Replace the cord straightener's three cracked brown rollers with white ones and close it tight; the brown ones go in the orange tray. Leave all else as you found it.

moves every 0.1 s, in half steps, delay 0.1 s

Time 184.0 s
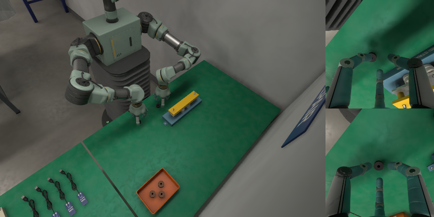C554 R473736398500600500589500455043t500470646i526515647m474514647e423638368 L508734432500600500583500555044t500530647i525485647m474485647e553680485

R495546496t500503500i496498500m504498500e504552495 L464526492
R497532499t500510500i495498500m505498500e502544496 L479544497
R498520501i495497500m505498500e501532497 L488550500t500496500i496502500m504502500
Rt500504500i495497500m505498500e502516499 L497540502t500490500i495503500m509505500
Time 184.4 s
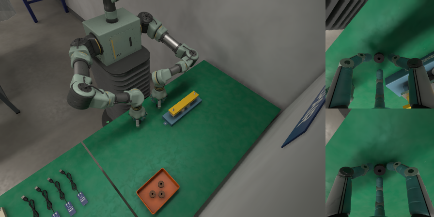C554 R473742398500600500589500455032t500478646i522513647m478513647e423644367 L504739430500600500583500555043t500529647i525486647m474485647e550683483

R499504503498500501500t500503500i495497500m505497500 L498526504t500495500m505503500
Rt500501500i497499499m502499499 Lt500495500i495503500m505503500
Rt500507498i493496497m507496497 L499504503t500499499i499501499m502501499
Rt500511495i488493493m512493493 Lt500495498i495503497m506503497
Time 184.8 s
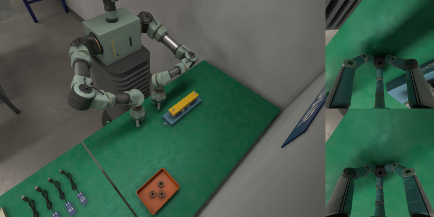C554 R473743398500600499589500455026t500480646i518511646m481511646e423645367 L503742431500600500583500555029t500522647i520489647m481489647e550685483

R498498501t500513494i485491492m515491492 Lt500491497i489506495m512506495
Ri485491492 Lt500487495i484509492m516509492
hold
Rm514493493
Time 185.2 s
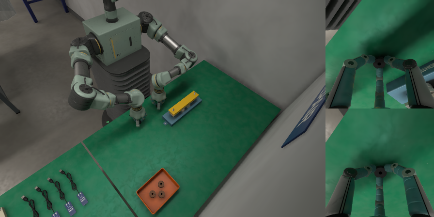C554 R473743398500600499589500455023t500482646i518510646m483510645e423645367 L503743431500600500583500555024t500519646i518490645m483490646e550685483

hold
Li486508493
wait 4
R499488503 L499490503
R499476503 L499476503
R499448503 L502448503
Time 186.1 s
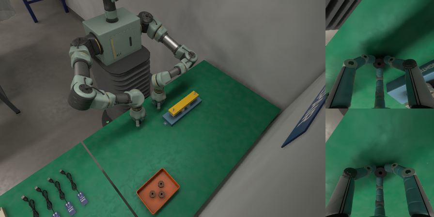C554 R473743398499600499589500455023t500482646i518510646m483510645e423644367 L503742431500600500583500555024t500519646i518490645m483490646e550685483

R502422503 L507418503498498501500
R510392505500498500500 L518390505498492501500
R522376508m514494494 L531370508500484500500
R544370512500496500500 L556368514500472500500
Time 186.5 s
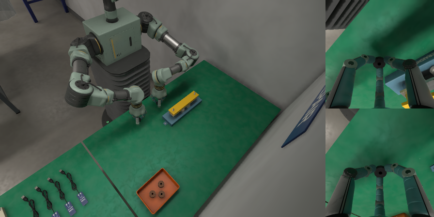C554 R473732398500600499589500455023t500482646i518510646m483510645e421635368 L505731431500600499582501557024t500519646i518490645m483490646e553677483

R567376516500496500500 L581378519500462500500
R592396522500494500500 L606400525500450500500
R613418525500492500500 L624424527500440500500
R628444529501492502500 L638448530500434500500
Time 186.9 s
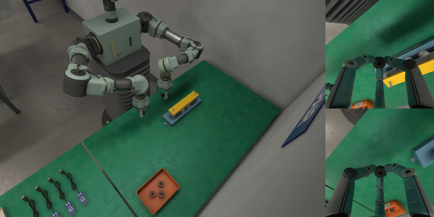C554 R483715399500600499590500457023t500482646i518510646m483510646e427625373 L516714433500600499570501571023t500519646i518490645m483490646e559666490

R638466530500492500500 L646468532500428500500
R642482533500492500500 L651482532500428500500
R644492531502492499500 L651492532500426500500
R642496532502490499500 L651496532500426500500
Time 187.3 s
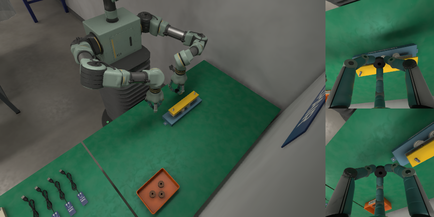C554 R503709403499600500592501460023t500482646i518510646m483510646e444625381 L538709437499600499541501591023t500519646i518490645m483490646e564664503

R635502530 L645502530500428500500
R611518524499492498500 L619518526502442499500
R577532517 L586532519501458497500
R541534509 L547534510501476497500
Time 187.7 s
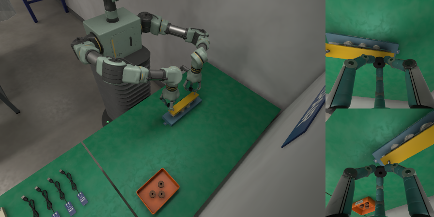C554 R523710408499600500593501464023t500482646i518510646m483510646e459630391 L559710442499600499507501600023t500519646i518490645m483490646e566664511

R518524503 L521524503
L506512501
R498502501501500497500
R497500502
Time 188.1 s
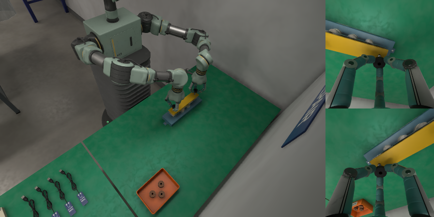C554 R527714408499600500594501465023t500482646i518510646m483510646e462633392 L563714442500600500499500600023t500519646i518490645m483490646e566666512

hold
hold
Lt500488495i486507494
hold
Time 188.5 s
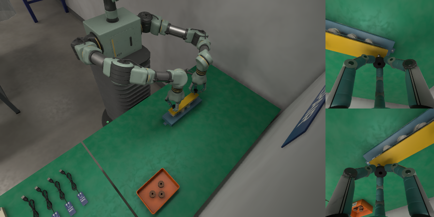C554 R527715408500600500594500465023t500482646i518510646m483510646e462633392 L563715443500600500499500600023t500519646i518490645m483490646e566667512

hold
R494498499m515495493 L494496499
L493496497
R493496497
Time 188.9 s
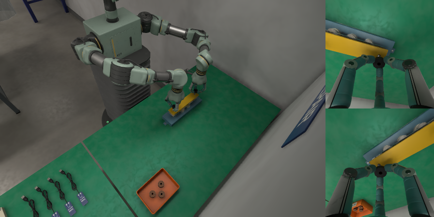C554 R527715408500600500594500465023t500482645i518510646m483511646e461633391 L563715442500600500499500600023t500519646i518489646m483490646e566667512

R494496499 L494496499
Rm514493493
hold
hold
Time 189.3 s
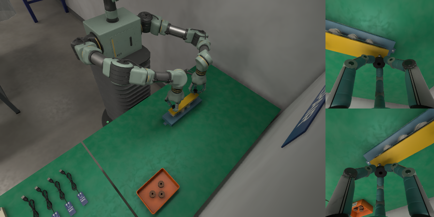C554 R526715408500600500594500465023t500482645i518510646m484511646e461633391 L563715442500600500500500600023t500519646i518489646m483490646e566667512

R493502500 L498498501
R492506498 L499502503
R492510498 L499506503
R493514500 L499512503
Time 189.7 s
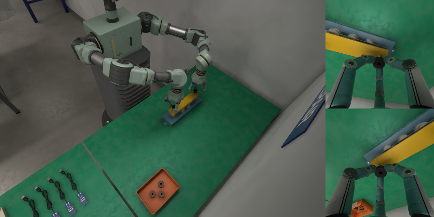C554 R526715408500600500594500465023t500482645i518510646m483511646e461633391 L563715442500600500500500600023t500519646i518489646m483490646e566667512

R496516500 L498514501
R496516500 L498516501
hold
L496506500
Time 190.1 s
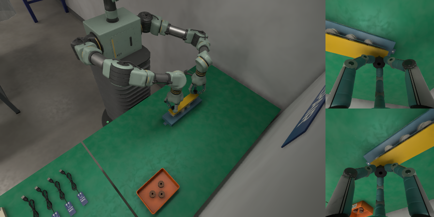C554 R526718408500600500594500465023t500482645i518510646m483511646e461635391 L563717442500600500500500600023t500519646i518489646m483490646e566668512

Ri484493493m513493494 Li485509493
hold
hold
hold
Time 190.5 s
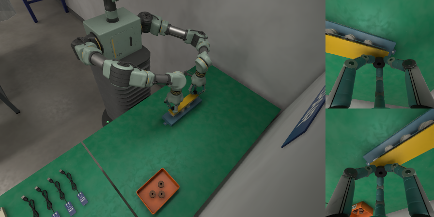C554 R526718408500600500594500465023t500483645i518511646m483511646e461635391 L563718442500600500499500600023t500519646i518490646m483490646e566669512

R497506499i485491492m514493493 L497504499
R498512501500508500500 L497510499500508500500
R498514501500546500500 L498512501500546500500
R497508502499590498500 L498508501500590500500
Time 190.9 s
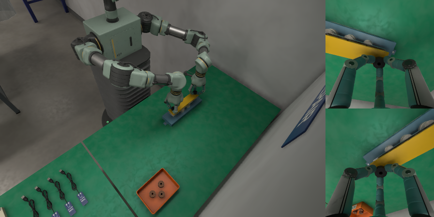C554 R526719408500600500593500464023t500483645i518511646m483511646e462636391 L563719442500600500501500600023t500519646i518490646m483490646e566669512

R496502500499628498500 L498502501500628500500
R496502500499650498500 L498502501500650500500
R497502499500658500500 L498502501502660499500i487510493m516506493
R497502499500662500500 L497502502502662499500
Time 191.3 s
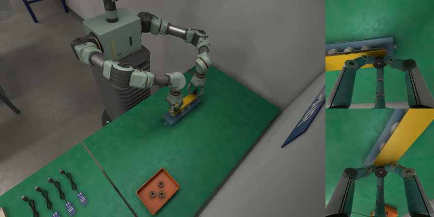C554 R526720408500600500557499418023t500483645i518511646m484511645e461637390 L563720442500600499557501582023t500519646i517489646m482491646e567665513

R496502498500664500500 L497502502501664497500
R494502499500664500500 L497502502500664500500
R493502497500664500500 L497502502500664500500
R493502497500664500500 L495502503502664499500
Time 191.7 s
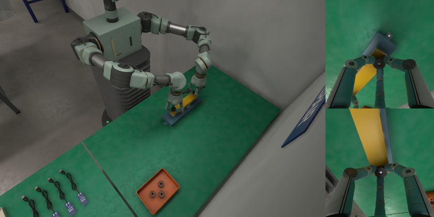C554 R526720408500600500479500402023t500482645i519510646m484511645e461638390 L563720442500600499599500514023t500519646i517489646m482491646e567659513

R493502497500664500500i483494492m512494494 L495502503502664499500
R493502497500666500500 L496502505502664499500
R492502498500666500500e502512499 L496502505502664499500e500480496
R492502498500666500500 L496502505502664499500t500488494i488510493m517505492
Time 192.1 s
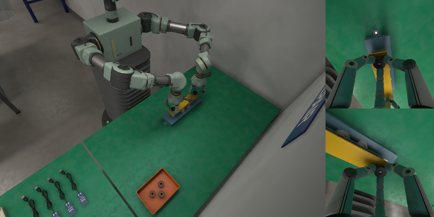C554 R527720408500600500414500449023t500481646i518510646m484510645e461639390 L563720442500600499578500437023t500519646i516489646m482491646e567655512

R490502499500664500500 L496502505500664500500
R490502499500664500500t501513494m512495495 L497502507500662500500
R490502499500664500500 L499502506500662500500
R490502499500664500500 L499502506501662497500
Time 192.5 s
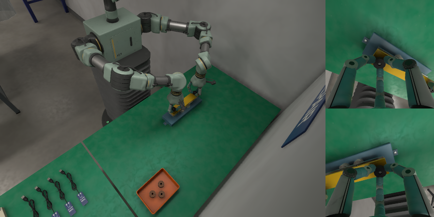C554 R527720408501600499404501528023t500481646i518510646m483509645e461640389 L563720442500600499507499400023t500519646i517490646m483491646e567651512

R489502502501664502500 L499502506501664497500
R489502502501664502500e500526496 L499502506501664497500
R491502504501664502500 L499502506502664499500
R491502504500664500500i486493493m515496494 L500502504502664499500
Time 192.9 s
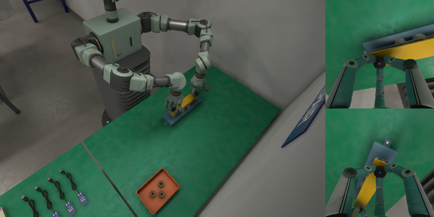C554 R526720407501600499455501589023t500481646i516510645m482509646e461642388 L563720442500600499432499427023t500520646i518491646m483491645e567647512

R492502503500664500500 L499502503502664499500i487508493m515505494
R492502503502664499500 L499502503500664500500
R493502504502664499500 L499502503500664500500
R493502504502664499500t500510496i490494495m512497495 L499502503500664500500t500490496i489506495m511504495
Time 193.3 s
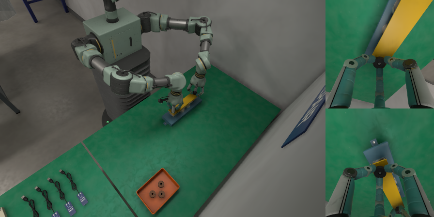C554 R526720407501600499535501594023t500482646i516511645m482510646e460645387 L563720442500600499400500501023t500519646i518491646m484490646e567644511

R493502504503664501500t500503499i496498499m504499499 L499502503501664497500t500497499i496502499m504502499
R495502503503656501500t500499500i501500500m499500500 L499502503499656498500t500501500i501500500m499500500
R495502503501618502500t500497500i501501500m498500500 L499502503499618498500t500503500i502500500m498499500
R495502503500574500500t500496500i502502500m497501500 L498502501500574500500t500504500i503499500m497498500
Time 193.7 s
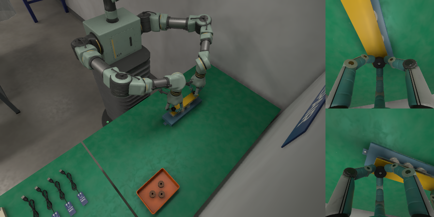C554 R526720408500600500592500539026t500480646i518511646m481511647e460648387 L563720442500600499431500573026t500520646i519489646m482490646e566641511

Rt500495500i503503500m497501500 Lt500505500i503499500m497497500
R496498500t500494500i506504500m495502499 Lt500505500i504498500m495496500
Rt500495501i505502501m497502500 Lt500504500i504497500
Lt500503501m496498501
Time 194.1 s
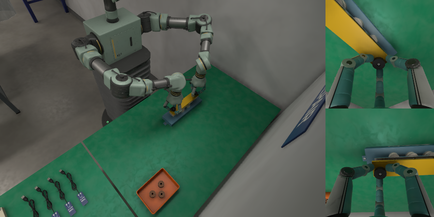C554 R526721408500600499599500517036t500475646i522514646m477513646e459649387 L563721443499600499450500586036t500526646i523488646m479487646e566641511

Rt500498501 Li501499501
Rt500499500i501500500
hold
R496496500500476500500 L498496501500474500500
R496496500500432500500 L497496499500430500500
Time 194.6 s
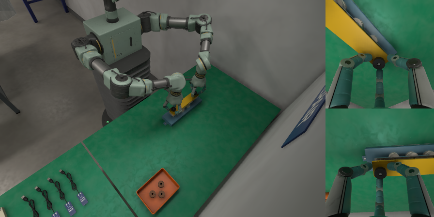C554 R526721408500600499599500517040t500472647i524514647m476514646e459649387 L563721442500600499450500586041t500528647i525486647m476486647e566641510

R497494499500388500500 L497494502500388500500
R497494499500358500500 L497494502500358500500
R498494501500344500500 L497494502500346500500
R498494501500340500500 L497494499500340500500
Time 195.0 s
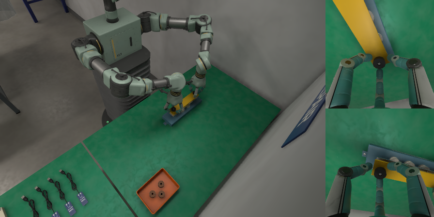C554 R526721408500600500577500564040t500472647i524514647m476514646e460646387 L563720442500600499413500550041t500528647i525486647m476486647e567643511

R497494502499338503500 L497494499500338500500
R497494499498338501500 L497494499500338500500
R497494499498338501500 L497496502500338500500
R496496500500338500500 L497496502500338500500
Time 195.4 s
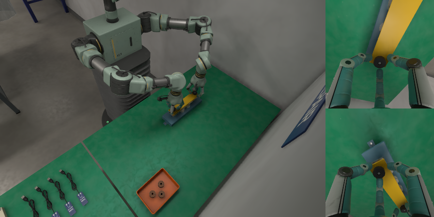C554 R526720408500600499507501600040t500472647i524514647m476514646e460643388 L563720442500600500404500471041t500528647i525486647m476486647e567645512

R496496500501338502500 L496496500500338500500
R496496500501338502500 L496496500500336500500
R498496501501338502500 L497496499498336501500
R498498501500338500500 L498498501498336501500
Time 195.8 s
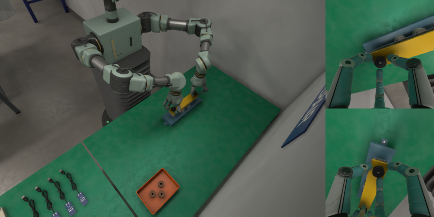C554 R526720408500600500432500573040t500472647i524514647m476514646e461641389 L563720442500600500456500410041t500528647i525486647m476486647e567649512

R498498501500336500500 L498498501498338501500
R496496500500336500500 L498498501500338500500
R496496500500336500500 L497496499500338500500
R494496499500338500500 L496496500501338502500
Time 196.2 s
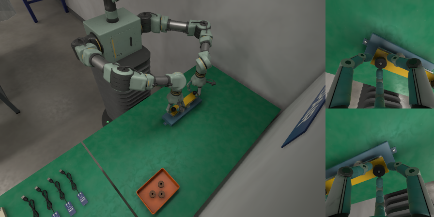C554 R526720408500600499400500499040t500472647i524514647m476514646e461639389 L563720443500600499536499407041t500528647i525486647m476486647e568653513

R496496500500338500500 L496496500501338502500
R496496500501338502500 L496496500501338502500
R498496501501338502500 L497496499500338500500
R497498499500338500500 L498498501500336500500
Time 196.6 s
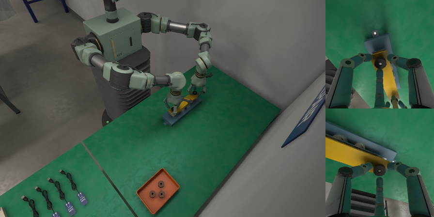C554 R526720408500600499433499426040t500472647i524514647m476514646e461638390 L563719443499600500593500463041t500528647i525486647m476486647e567657513

R497498499500338500500 L497498499500336500500
R497498499500338500500 L496498500500336500500e495546492
R497498499500338500500 L497498499500338500500
R498500501500336500500 L497500499500338500500
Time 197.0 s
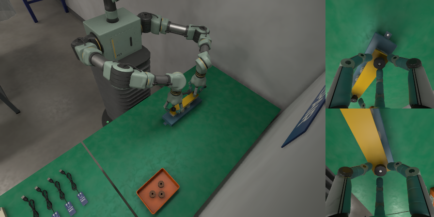C554 R526720408500600499508499400040t500472647i524514647m476514646e461637390 L563719442500600499590500543041t500528647i525486647m476486647e567663513

R497500502500336500500t500505500i496497500m504498500 L498500501500338500500t500495500i494503500m505503500
R497500502501336502500 L497500502500338500500
R496500500501362502500t500505500i496497500m504498500 L497500502500362500500t500495500m505503500
R496498500500406500500t500505500i496498500m504498500 L496498500500406500500t500495500i496503499m505503500
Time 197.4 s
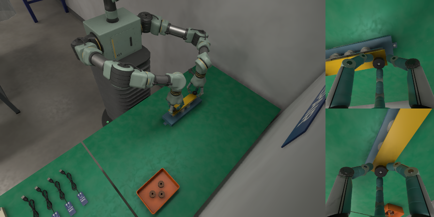C554 R526720408500600500579500438033t500476647i522512647m479512646e462636391 L563720443500600500530500595032t500524647i521488647m479488647e566669513

R497498499500450500500i496498500m504498500 L497498499t500497499i495503498m504503498
Rt500503499i495498499m504498499 Lt500494497i489506495m509505495
Rt500506497i490494495m509495495 Lt500490495i484508492m514508492
Rt500511495i485491492m515492492 Lt500490495i484508491m514508492
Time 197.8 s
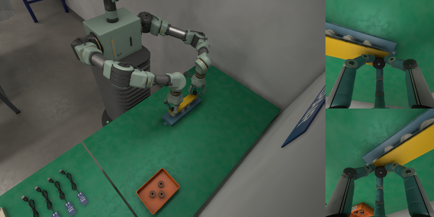C554 R526720408500600500594500465026t500480646i519511647m481510647e462636391 L563720442500600500500500600025t500520645i519491646m483490646e566670512

Rt500511495i484491491m515492492
Rt500506498i489494495m510495496 Lt500492496i484507492
R496496500500524500500 L498494501500524500500
R496496500499568498500 L498494501500568500500
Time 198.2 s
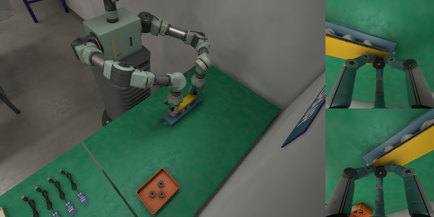C554 R526720408500600500593500464023t500481646i518510646m482510646e462636391 L563720442500600500501500600023t500519645i518491646m483490645e566670512

R496496500499612498500t500506497 L498494501500612500500
R496498500499642498500 L498496501499642498500
R496498500500656500500 L497496502499656498500
R496498500500660500500t500507497i487496494 L497496502499660498500i485509492m514505493
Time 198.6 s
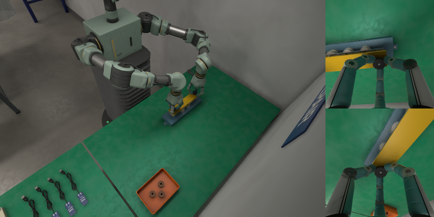C554 R526720408500600499557500418023t500481645i519509646m483510646e462637391 L563720442500600499557501582023t500518645i517490646m482491645e567666513

R496496500500662500500t500508496i485495493m510493494 L497494502500662500500m515505493
R496496500499662498500t500510495i483494492m512492493 L497496502502662499500
R494496499499664498500m513492493 L497496502502662499500i486510492
R494496499499664498500i483494492 L497494502501664497500
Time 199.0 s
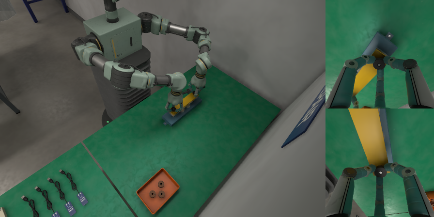C554 R526720408500600500479500402023t500481645i519509646m483509645e462638390 L563720442500600500599500514023t500519645i517490646m482491645e567661513

R493496500499664498500m512493494 L495494503500664500500
R493496500500664500500 L495496503500664500500m517504493
R493496500500664500500 L496496505500662500500
R492496498500664500500 L496496505499662498500
